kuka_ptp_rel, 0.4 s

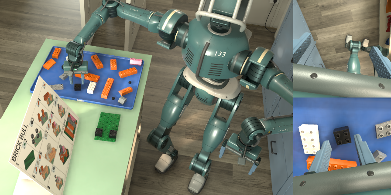R joints 81 88 -95 95 -92 77 -33, 371 -523 58, 0 -1 -100, 64 -77 0, 43. L joints 108 64 -97 103 100 -97 39, 441 329 220, 0 0 -100, 0 -100 0, 110. Torso joints 367. Base. Camera 1268 391 1335, -59 -34 -74, -56 82 8

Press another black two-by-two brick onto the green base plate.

R: PTP_REL {A1 -0.58, A2 -0.17, A3 -0.31, A4 -0.23, A5 -0.07, A6 -0.91, A7 -0.03}
L: PTP_REL {A1 0.02, A2 0.02, A3 0.01, A4 0.06, A5 0.00, A6 -0.01, A7 0.04}
